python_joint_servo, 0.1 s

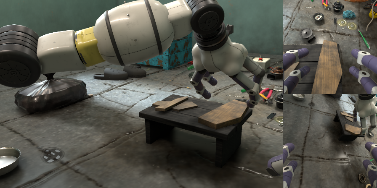R joints 46 61 -8 107 104 -74 16, 775 -431 318, 28 73 -63, 94 -6 35, 202, tips 29 -117 235, 29 116 235, -29 116 235, -29 -116 235. L joints 88 -16 -43 49 3 -78 138, 1123 -105 224, 62 4 -78, 7 -100 0, 123, tips 29 75 235, 29 -74 235, -29 -74 235, -29 74 235. Torso joints 11. Camera 298 -493 520, 68 66 -32, 69 -73 -5
right.servo_j([0.797, 1.066, -0.140, 1.874, 1.814, -1.287, 0.271])
right.gripper.move(0.202)
right.move_thumb(0.029, -0.117, 0.235)
right.move_index(0.029, 0.116, 0.235)
right.move_middle(-0.029, 0.116, 0.235)
right.move_ring(-0.029, -0.116, 0.235)
left.servo_j([1.535, -0.275, -0.756, 0.861, 0.050, -1.354, 2.404])
left.gripper.move(0.123)
left.move_thumb(0.029, 0.075, 0.235)
left.move_index(0.029, -0.074, 0.235)
left.move_middle(-0.029, -0.074, 0.235)
left.move_ring(-0.029, 0.074, 0.235)
torso.move(0.011)

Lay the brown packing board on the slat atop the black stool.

left.servo_j([1.563, -0.265, -0.817, 0.791, 0.109, -1.293, 2.433])
left.gripper.move(0.115)
left.move_thumb(0.029, 0.071, 0.235)
left.move_index(0.029, -0.070, 0.235)
left.move_middle(-0.029, -0.070, 0.235)
left.move_ring(-0.029, 0.070, 0.235)
